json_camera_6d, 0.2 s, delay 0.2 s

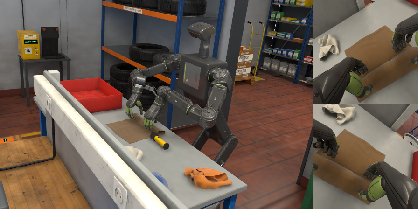R -122 67 1959, 28 87 41, -77 46 -45, 44, tips 15 17 124, 21 76 126, 4 77 125, -12 77 122, -28 79 109. L -31 115 1852, 10 76 64, 79 -45 41, 44, tips 15 -18 124, 21 -77 125, 4 -76 125, -13 -76 121, -27 -79 109. Base. Camera 1670, 8 -93 -36
{"right": {"position": [-0.122, 0.067, 1.959], "rotation": [0.579, 0.186, -0.794, -0.767, 0.457, -0.451], "gripper": 0.044, "thumb": [0.015, 0.017, 0.124], "index": [0.021, 0.076, 0.126], "middle": [0.004, 0.077, 0.125], "ring": [-0.012, 0.077, 0.122], "little": [-0.028, 0.079, 0.109]}, "left": {"position": [-0.031, 0.115, 1.852], "rotation": [-0.603, -0.470, 0.644, 0.792, -0.450, 0.413], "gripper": 0.044, "thumb": [0.015, -0.018, 0.124], "index": [0.021, -0.077, 0.125], "middle": [0.004, -0.076, 0.125], "ring": [-0.013, -0.076, 0.121], "little": [-0.027, -0.079, 0.109]}, "base": [0.000, 0.000, 0.000]}

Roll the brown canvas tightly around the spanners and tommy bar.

{"right": {"position": [-0.118, 0.058, 1.961], "rotation": [0.662, 0.199, -0.722, -0.743, 0.298, -0.599], "gripper": 0.044, "thumb": [0.015, 0.017, 0.124], "index": [0.021, 0.077, 0.125], "middle": [0.004, 0.077, 0.125], "ring": [-0.012, 0.076, 0.122], "little": [-0.028, 0.079, 0.109]}, "left": {"position": [-0.025, 0.106, 1.853], "rotation": [-0.520, -0.459, 0.721, 0.853, -0.244, 0.461], "gripper": 0.044, "thumb": [0.015, -0.018, 0.124], "index": [0.021, -0.077, 0.125], "middle": [0.004, -0.076, 0.125], "ring": [-0.013, -0.076, 0.121], "little": [-0.027, -0.078, 0.109]}, "base": [0.000, 0.000, 0.000]}
